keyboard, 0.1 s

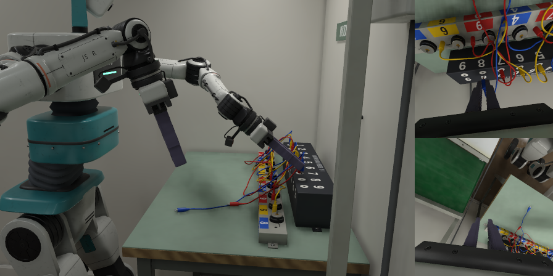R -60 222 778, 33 94 8, -22 0 97, 22. L 266 325 1077, 77 63 -10, 12 1 99, 11. Base. Camera 1251, 0 22 97, 100 -1 0

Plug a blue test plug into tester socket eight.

L> x11
